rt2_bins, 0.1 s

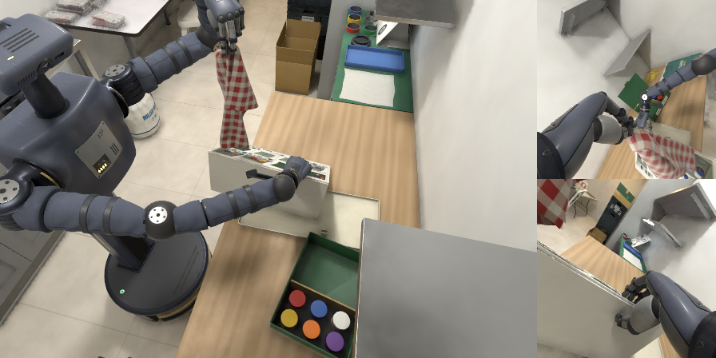R 637 199 181, 3 32 -95, 9 94 32, 32, tips 16 23 124, 21 70 125, 4 71 125, -13 70 122, -28 67 109. L 422 263 561, 19 -17 -97, -72 64 -26, 0, tips 12 -39 125, 26 -46 124, 7 -52 126, -10 -43 56, -22 -42 51. Base. Camera 735 -415 1002, -17 57 -81, 96 29 0

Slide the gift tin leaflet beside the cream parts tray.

0 128 128 128 128 128 128 210 127 129 128 128 128 128 128 128 128 128 129 129 128 128 128 128 128 128 128 128 128 254 128 128 128 128 128 128 128 128 128 128 128 128 128 128 128 128 128 128
